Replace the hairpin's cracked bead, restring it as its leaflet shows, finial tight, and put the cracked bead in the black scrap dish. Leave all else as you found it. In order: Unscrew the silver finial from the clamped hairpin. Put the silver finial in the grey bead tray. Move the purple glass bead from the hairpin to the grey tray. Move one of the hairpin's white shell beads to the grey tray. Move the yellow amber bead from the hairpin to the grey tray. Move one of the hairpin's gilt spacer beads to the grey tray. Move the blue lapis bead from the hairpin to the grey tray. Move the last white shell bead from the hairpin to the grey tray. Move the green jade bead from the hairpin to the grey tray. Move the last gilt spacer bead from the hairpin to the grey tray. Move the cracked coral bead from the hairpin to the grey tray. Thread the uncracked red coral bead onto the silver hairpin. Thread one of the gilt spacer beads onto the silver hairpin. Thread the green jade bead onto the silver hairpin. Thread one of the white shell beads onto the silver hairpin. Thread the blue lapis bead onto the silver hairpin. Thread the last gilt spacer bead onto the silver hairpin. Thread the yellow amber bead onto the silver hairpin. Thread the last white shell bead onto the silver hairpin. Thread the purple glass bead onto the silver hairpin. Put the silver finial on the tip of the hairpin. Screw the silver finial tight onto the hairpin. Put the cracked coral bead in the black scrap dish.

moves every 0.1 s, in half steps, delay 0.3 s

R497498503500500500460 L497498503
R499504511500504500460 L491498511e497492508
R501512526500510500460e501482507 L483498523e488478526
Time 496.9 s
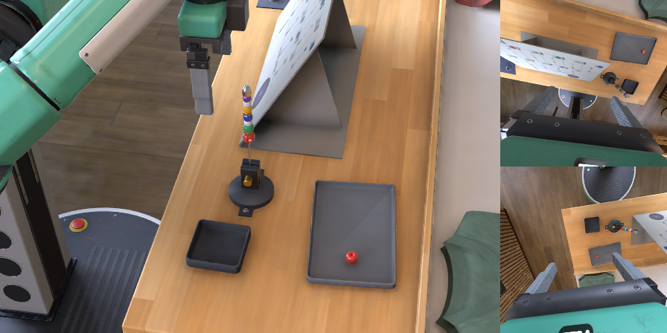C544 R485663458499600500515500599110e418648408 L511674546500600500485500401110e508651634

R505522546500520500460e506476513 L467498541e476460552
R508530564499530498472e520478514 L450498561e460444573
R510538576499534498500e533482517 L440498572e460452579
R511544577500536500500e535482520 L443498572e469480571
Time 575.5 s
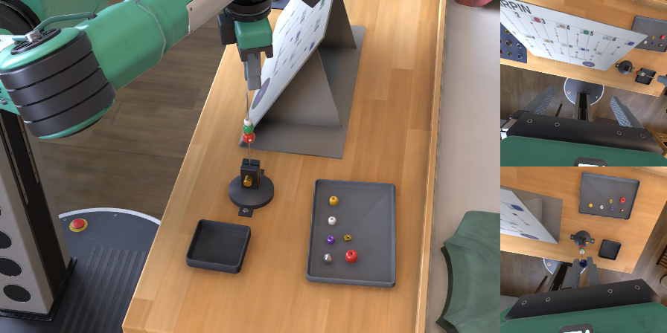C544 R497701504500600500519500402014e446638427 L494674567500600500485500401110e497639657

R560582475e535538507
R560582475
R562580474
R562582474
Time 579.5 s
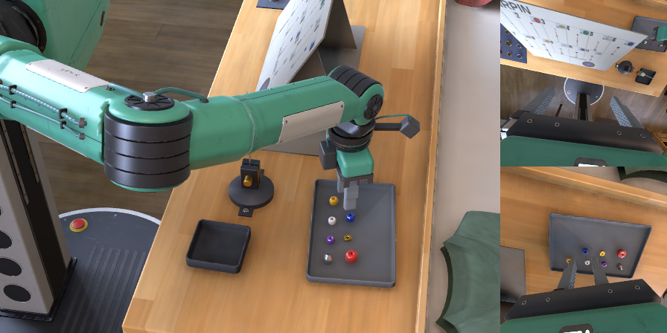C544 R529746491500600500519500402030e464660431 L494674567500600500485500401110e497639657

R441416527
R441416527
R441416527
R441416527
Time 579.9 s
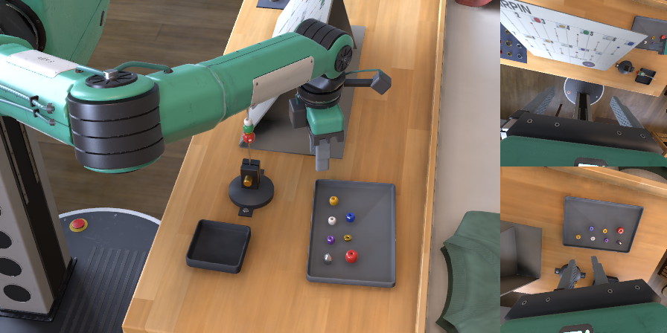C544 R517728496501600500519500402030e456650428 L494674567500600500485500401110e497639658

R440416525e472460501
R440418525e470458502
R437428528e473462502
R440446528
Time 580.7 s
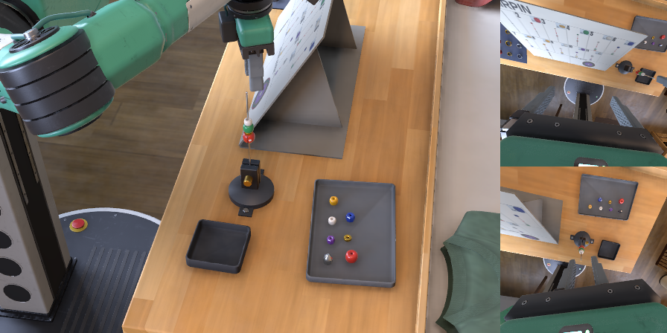C544 R493700506501600499519499402030e444636427 L493674567500600500485500401110e497639657

R498558501
R498556501
R497554503e516518500
R498548501e514514501
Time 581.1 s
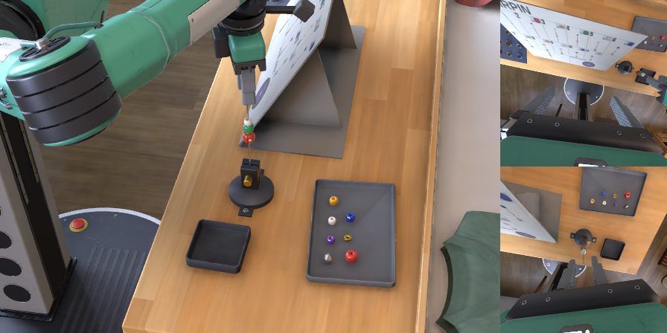C544 R492711506500600500519500402030e447640426 L494674567500600500485500401110e497639657

R497534500
R498520501
R498508501
hold
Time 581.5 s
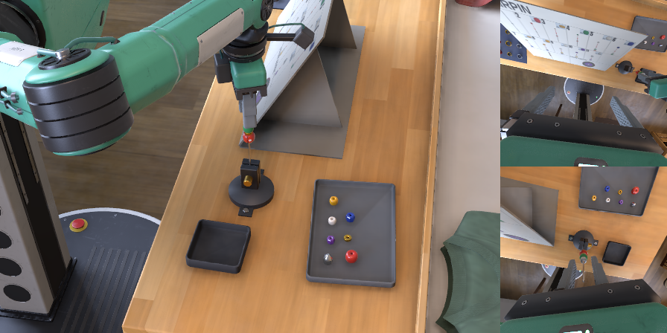C544 R492721506500600500519500402030e450643426 L494674567500600500485500401110e497639657

hold
R497498500500500500479
hold
hold
hold
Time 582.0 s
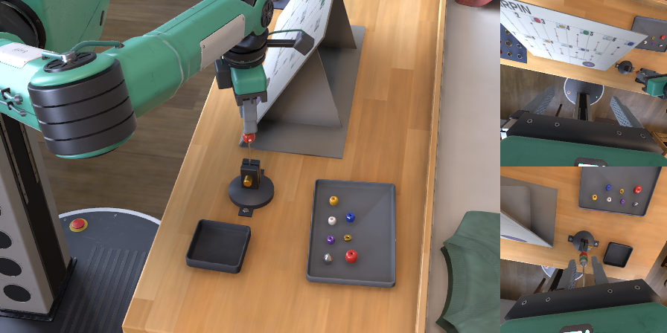C544 R492723506500600500519500402030e450644426 L494674567500600500485500401110e497639657

hold
R498500501500500500497
R498500501500500500505
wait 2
R498482501
R498464501
R496444501
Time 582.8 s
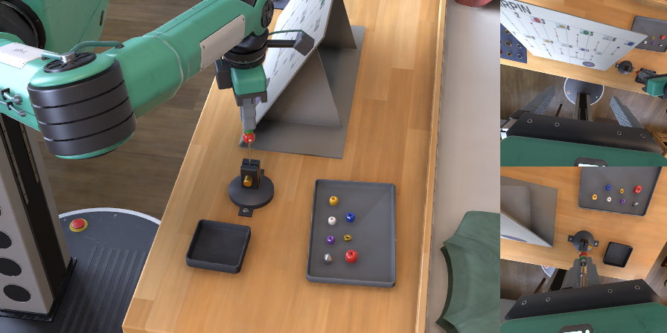C544 R492723506500600500519500402012e450644426 L494674567500600500485500401110e497639657

R496430501
R497424500e480472501
R502430499e484474506
R518452487e493488504
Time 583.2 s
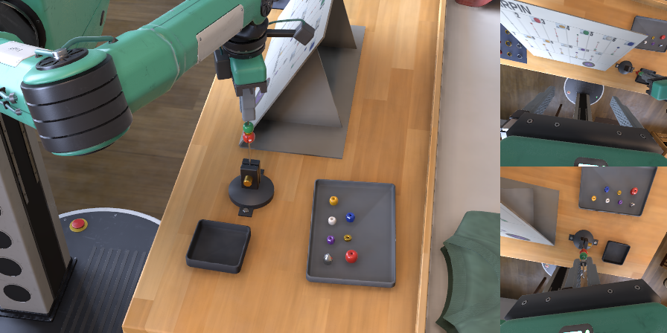C544 R492714506500600500519500402012e447641426 L494674567500600500485500401110e497639657

R540480473e502502499
R563518460
R572548452
R573568450
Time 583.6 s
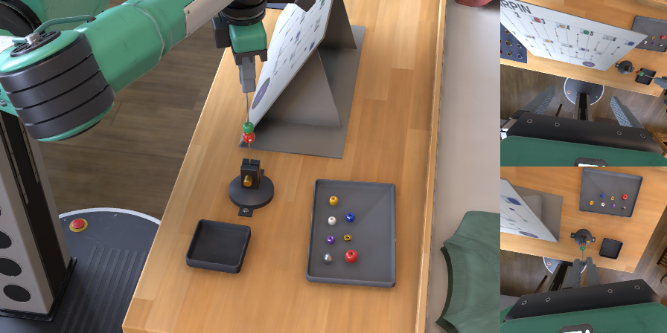C544 R495702504500600500519500402012e445637426 L493674567500600500485500401110e497639657

R569574454
R566578457
R566578457e531538505
R566580457
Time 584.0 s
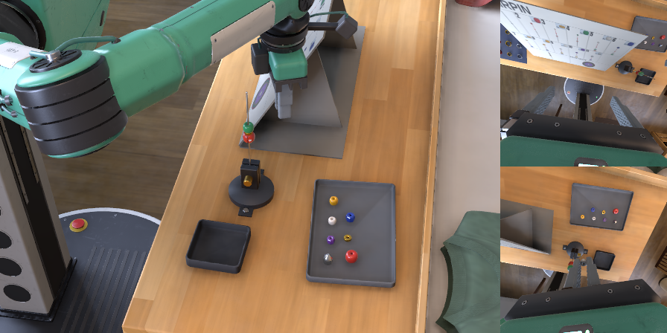C544 R510713494499600500519500402012e450646425 L494674567500600500485500401110e497639657

R566580457
R564580455
R563580460
R549580468
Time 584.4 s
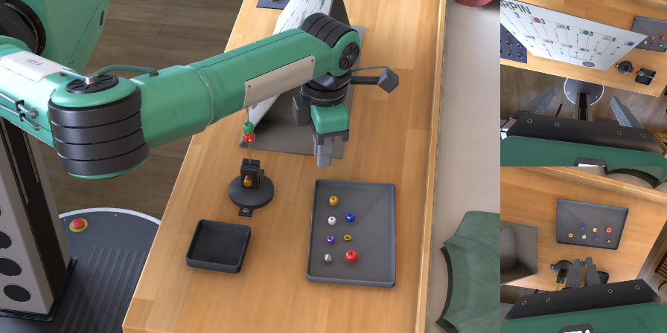C544 R525730485499600500519500402012e456655426 L494674567500600500485500401110e497639658

R533576480e530540517
R515560490e522528513
R503538497
R498518501
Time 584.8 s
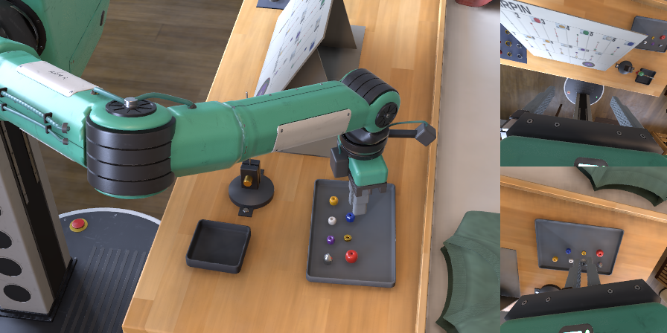C544 R537748477499600500519501402012e463664429 L494674567500600500485500401110e497639657

hold
hold
hold
hold
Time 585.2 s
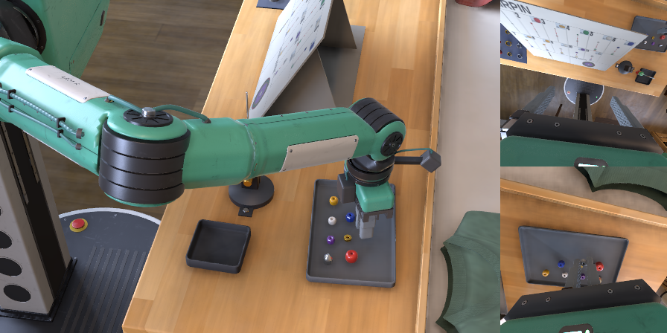C544 R538755476500600500519500402012e464667429 L494674567500600500485500401110e497639658

hold
R498496501
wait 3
R498508501
R498518501
R498524501
R498524501
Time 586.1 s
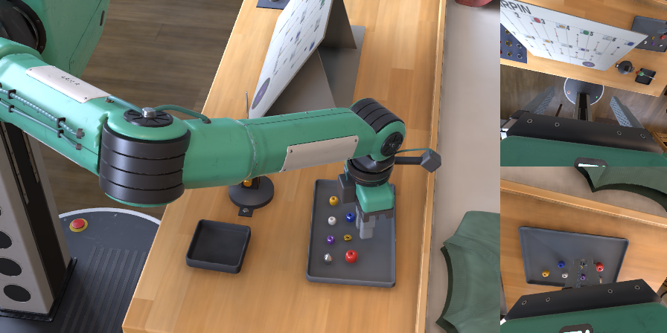C544 R538756476500600500519500402012e464667429 L494674567500600500485500401110e497639658

R498520501
R498512501
hold
R496500501
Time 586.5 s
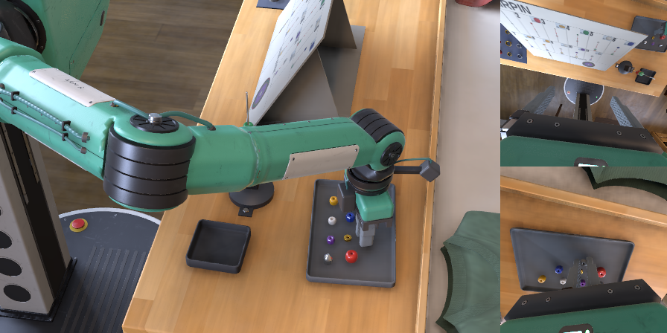C544 R538761476500600500519500402012e465670430 L494674567500600500485500401110e497639658

hold
hold
hold
hold
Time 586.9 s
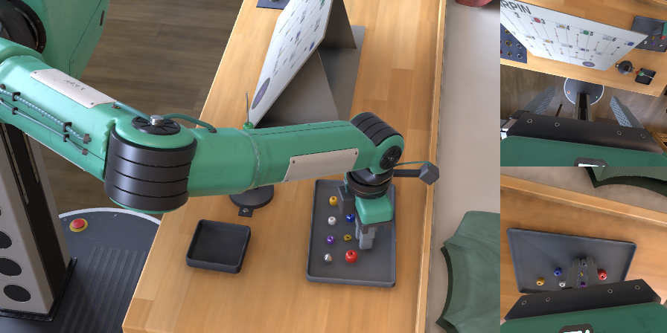C544 R538762476500600500519500402012e465670430 L494674567500600500485500401110e497639658

R498498501
R498496501500500500518
hold
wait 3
R498492501
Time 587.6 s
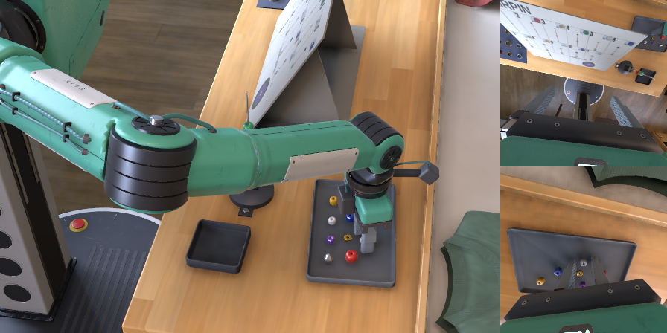C544 R538761476500600500519500402030e465670430 L494674567500600500485500401110e497639658

R498484501
R498476501
R496466501
R488446508
R475428516
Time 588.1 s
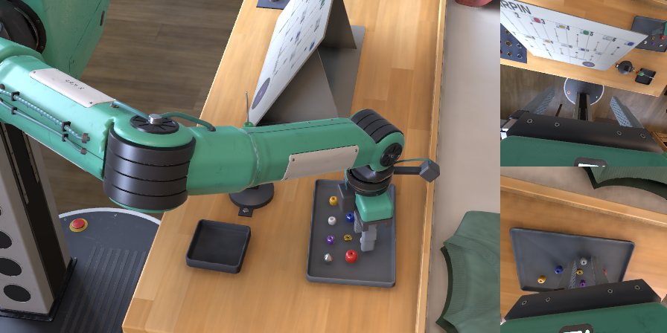C544 R538759476500600500519500402030e465669429 L494674567500600500485500401110e497639658

R458418528e478454493
R443416538
R436416542
R434416543
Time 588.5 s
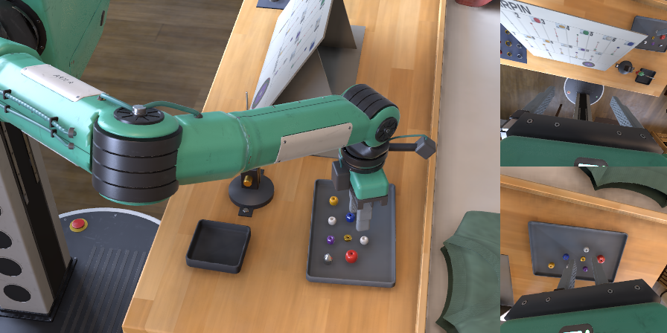C544 R533745479500600500519500402030e460661427 L494674567500600500485500401110e497639658

R434418543
R436418545
R436416545e476454502
R436416545
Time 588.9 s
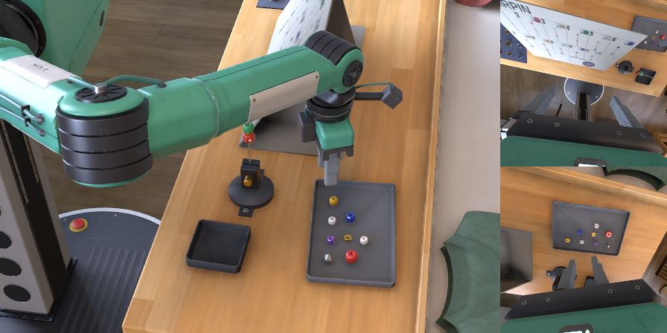C544 R520728488501600500519500402030e453652425 L494674567500600500485500401110e497639657

R434416543
R434418543
R433428544
R434446546e486464512
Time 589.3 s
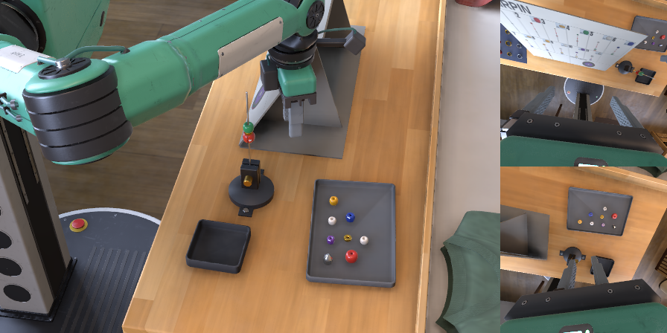C544 R506710497501600500519500402030e447643425 L494674567500600500485500401110e497639657

R449484536
R469522522
R487550509
R495562504
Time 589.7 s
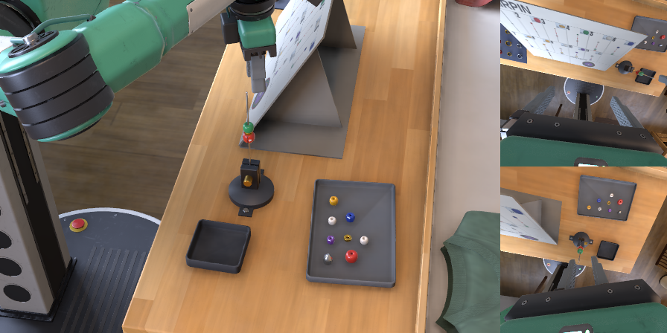C544 R494700505501600499519499402030e444636427 L494674567500600500485500401110e497639657

R498566501
R497564500e518522500
R497562500e517518501
R497558503
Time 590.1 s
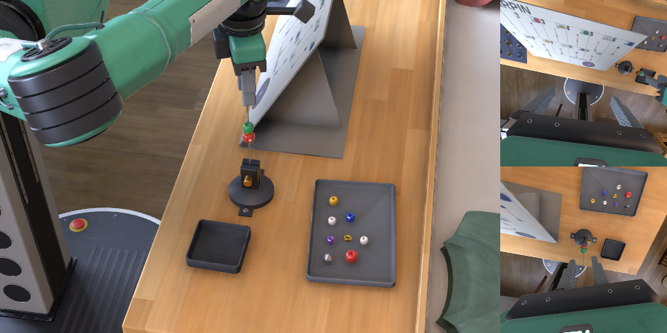C544 R492712506500600500519500402030e447641426 L494674567500600500485500401110e497639657

R498544501
R498526501
R498510501
hold
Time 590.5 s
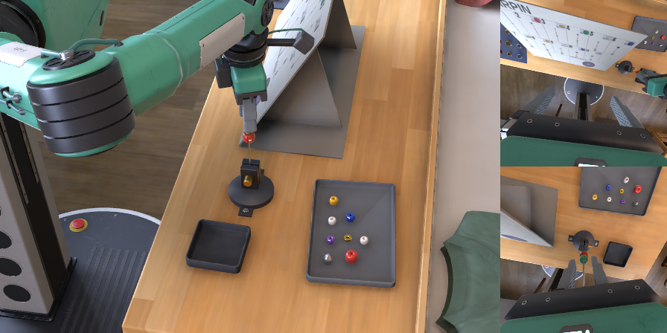C544 R492724506499600500519500402030e451645426 L494674567500600500485500401110e497639657

hold
R498498501500500500482
hold
hold
hold
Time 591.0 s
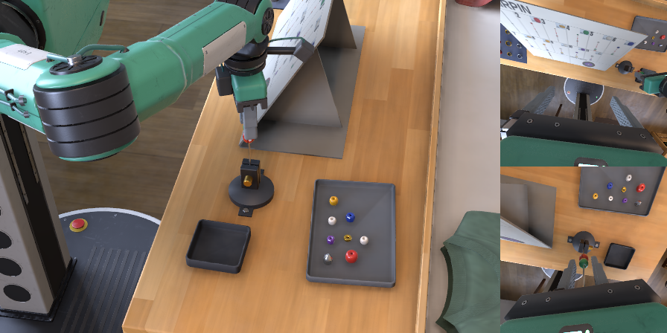C544 R492726506500600500519500402030e451645426 L494674567500600500485500401110e497639657

hold
R497500500500500500495
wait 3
R498486501
R498472501
R498454501
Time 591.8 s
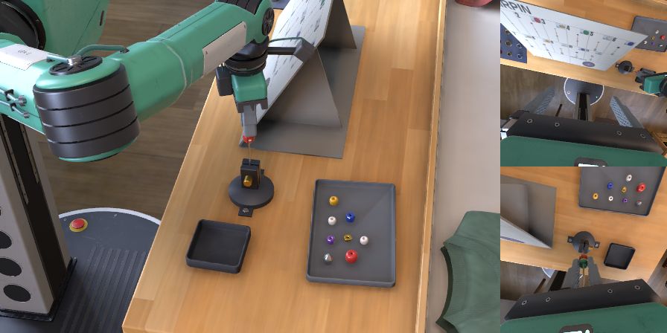C544 R492726506500600500519500402016e451645426 L494674567500600500485500401110e497639657

R496442501
R496434501
R498434501e484474503
R498434501e485474505
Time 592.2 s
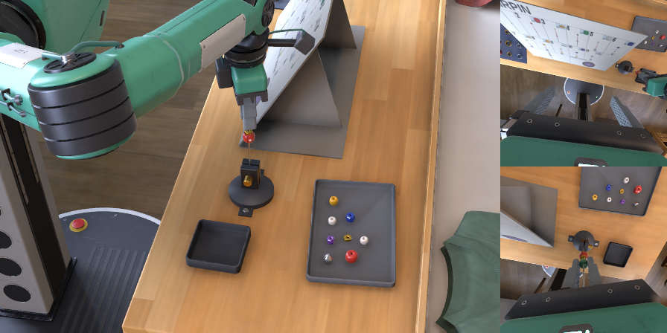C544 R492719506500600500519500402016e449642426 L494674567500600500485500401110e497639657

R500440500e487478503
R515456487
R535476470
R555508453
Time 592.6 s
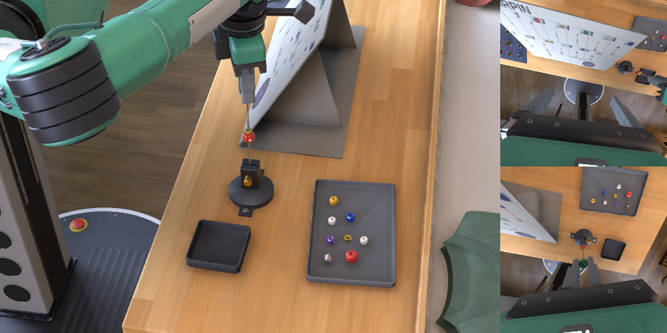C544 R492705506500600500519500402016e445637426 L494674567500600500485500401110e497639657

R565538444
R567554440
R564560443e518536493
R562566447e519532497
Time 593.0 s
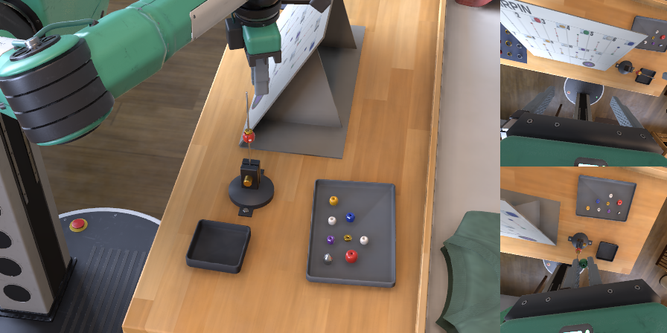C544 R501704499499600500519500402016e445641424 L494674567500600500485500401110e497639657

R561568448
R561568448
R561570448
R561570448
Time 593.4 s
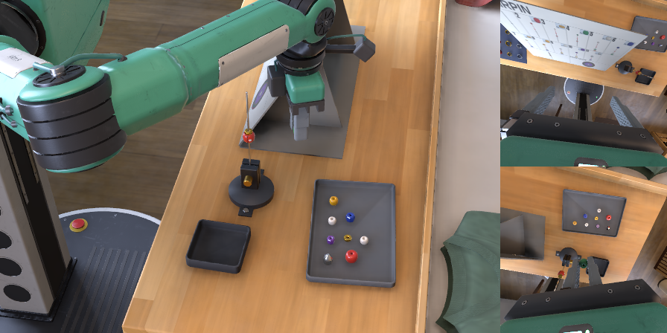C544 R515717487499600500519501402016e449649423 L494674567500600500485500401110e497639657

R561570448
R559570449
R558570453
R544570465e533538517
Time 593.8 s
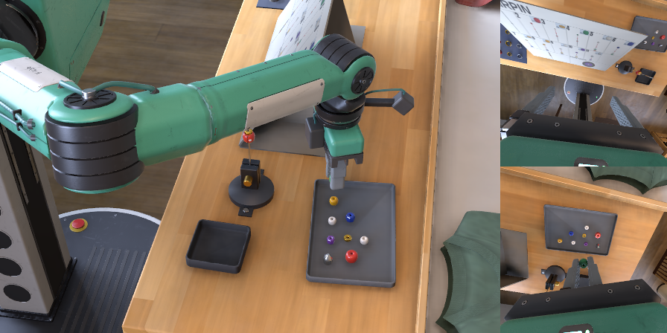C544 R529732475499600501519501402016e455658424 L494674567500600500485500401110e497639657

R527568477e526530515
R512554490e520526512
R503536497499500498500
R500518503
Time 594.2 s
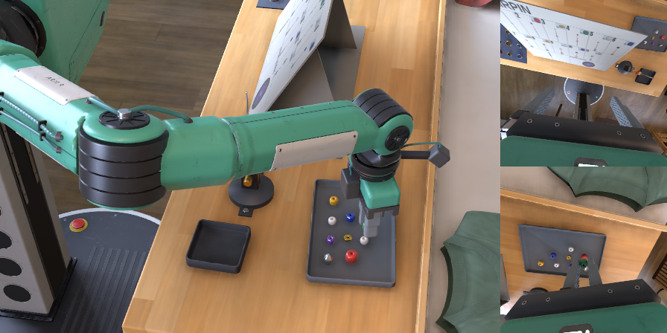C544 R540748466499600501519501402016e460665426 L494674567500600500485500401110e497639657

R498504501
R498498501
hold
hold
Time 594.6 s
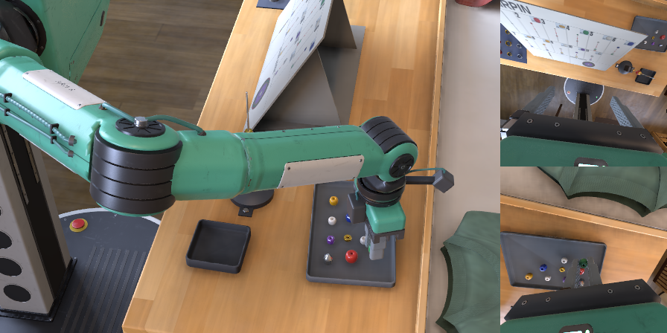C544 R541755465500600500519500402016e462668427 L494674567500600500485500401110e497639657

R498506501
R498518501
R498524501
R498524501
R498518501
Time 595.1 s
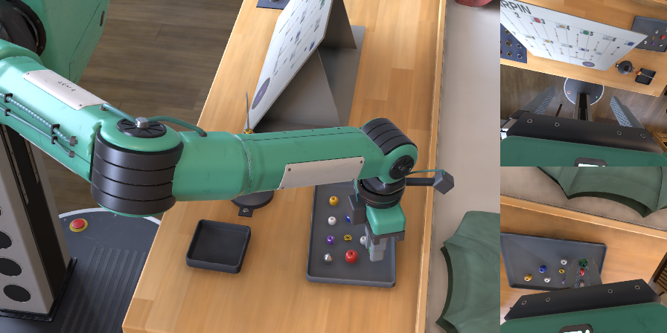C544 R541757465500600500519500402016e462669427 L494674567500600500485500401110e497639657

R496512501499500498500
hold
R498500501
hold
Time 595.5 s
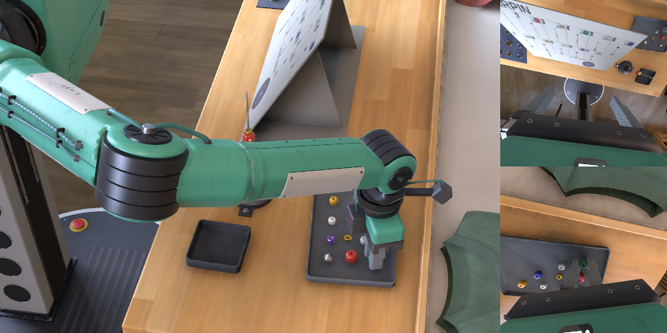C544 R541761465500600500519500402016e463671427 L494674567500600500485500401110e497639657

hold
hold
R498496501500500500515
hold
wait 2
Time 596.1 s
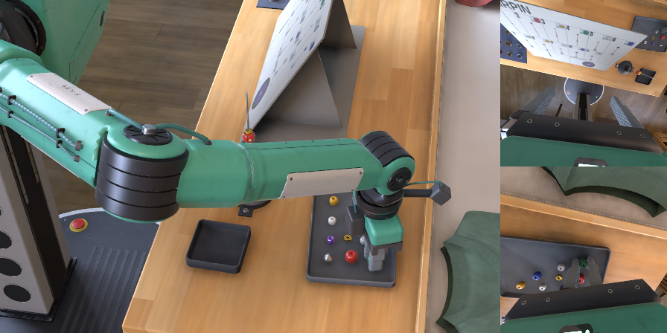C544 R541762465500600500519500402016e463671427 L494674567500600500485500401110e497639657

hold
R497492500
R497484500
R498476501
R495468504
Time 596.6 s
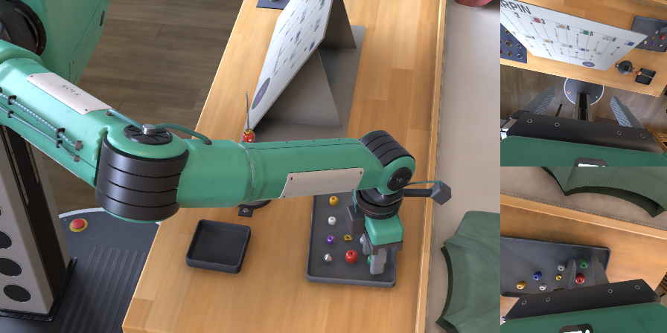C544 R541761465500600500519500402031e463671427 L494674567500600500485500401110e497639657

R488450510
R479432518
R462424532
R447426545e478456493
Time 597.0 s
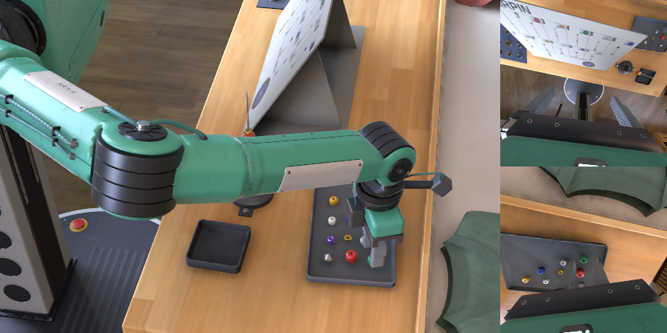C544 R540754466500600500519500402031e461668426 L494674567500600500485500401110e497639657

R441428551
R439428552
R439428552
R441428551501500502500
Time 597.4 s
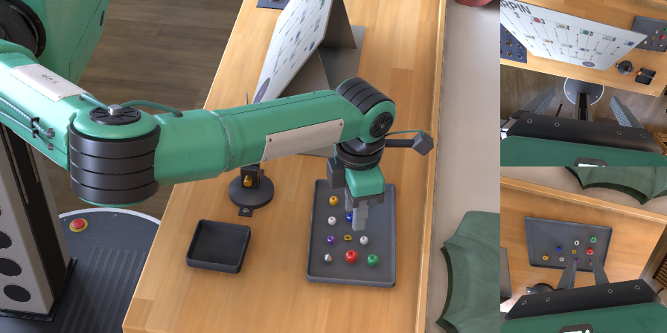C544 R530739474501600500519499402031e455659424 L494674567500600500485500401110e497639658

R441426551
R438426550e483462504
R438426553e484458509
R439426552e485460510
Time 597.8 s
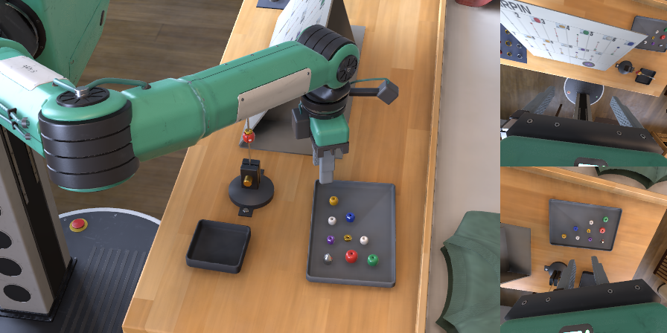C544 R518723485501600500519500402031e450651422 L494674567500600500485500401110e497639658

R439428552e488462510
R440430553e489462512
R438442553e492464515
R439460552
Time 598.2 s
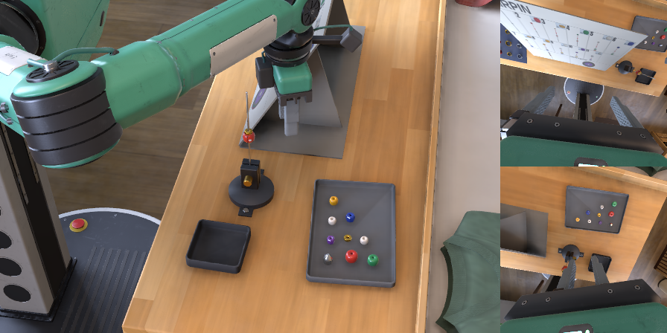C544 R505708495501600500519500402031e445642424 L494674567500600500485500401110e497639657

R454494539
R471524525
R488546510
R497554503
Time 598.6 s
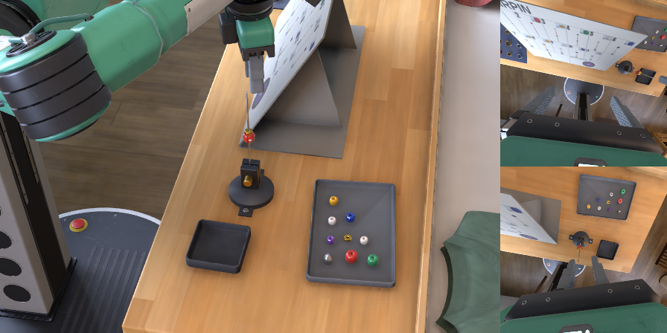C544 R493700505500600499519499402031e444636426 L494674567500600500485500401110e497639657

R498556501
R498556501e516518500
R498556501e516518500
R498554501e517520501
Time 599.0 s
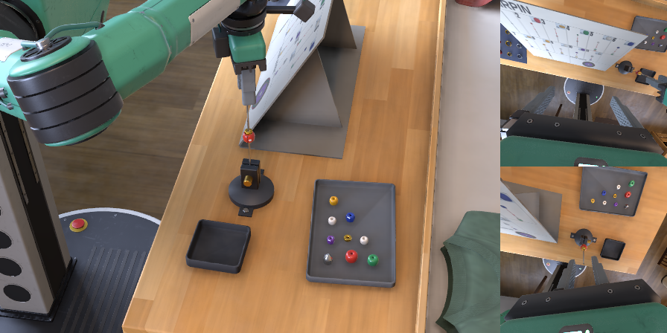C544 R492711506500600500519500402031e447640426 L494674567500600500485500401110e497639657

R497550500
R498542501
R498530501
R498518501
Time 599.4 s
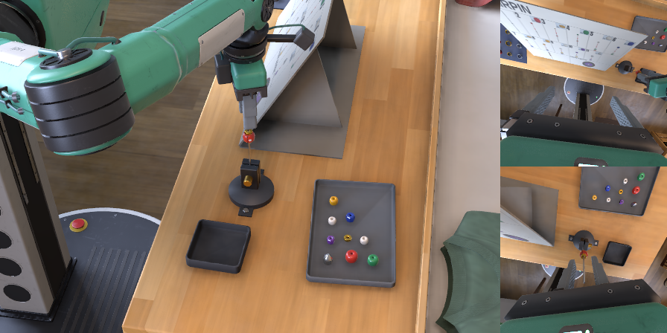C544 R492723506500600500519500402031e450644426 L494674567500600500485500401110e497639657

hold
hold
R497502500500500500478
hold
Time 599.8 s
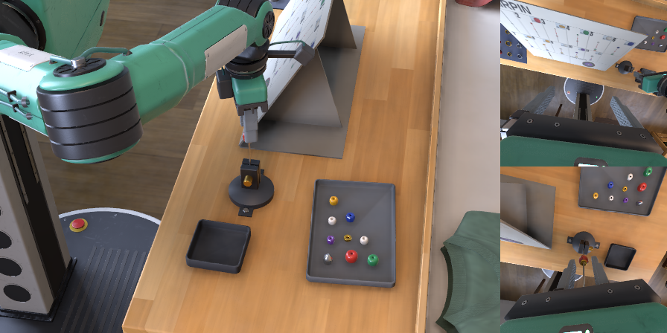C544 R492728506500600500519500402031e452646426 L494674567500600500485500401110e497639657

hold
hold
hold
R498502501500500500497
